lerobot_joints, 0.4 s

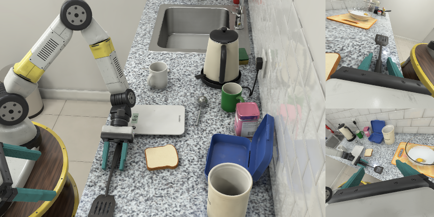R joints 27 -20 -14 117 37 74 98, 400 -272 1258, 55 48 -68, 56 -82 -13, 110. L joints 34 39 17 127 55 55 22, 459 44 927, 0 -91 -41, -100 0 0, 50. Camera 762 -798 1929, -11 75 -65, 99 11 -3
{"right_j1.pos": 27.1, "right_j2.pos": -20.5, "right_j3.pos": -13.6, "right_j4.pos": 116.9, "right_j5.pos": 36.6, "right_j6.pos": 73.6, "right_j7.pos": 97.7, "right_grip.pos": 100, "left_j1.pos": 34.0, "left_j2.pos": 39.3, "left_j3.pos": 16.9, "left_j4.pos": 126.6, "left_j5.pos": 54.9, "left_j6.pos": 54.5, "left_j7.pos": 22.3, "left_grip.pos": 46}

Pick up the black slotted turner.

{"right_j1.pos": 27.1, "right_j2.pos": -20.4, "right_j3.pos": -13.6, "right_j4.pos": 116.9, "right_j5.pos": 36.6, "right_j6.pos": 73.6, "right_j7.pos": 97.7, "right_grip.pos": 100, "left_j1.pos": 34.2, "left_j2.pos": 39.4, "left_j3.pos": 17.0, "left_j4.pos": 126.6, "left_j5.pos": 55.1, "left_j6.pos": 54.5, "left_j7.pos": 21.8, "left_grip.pos": 9}
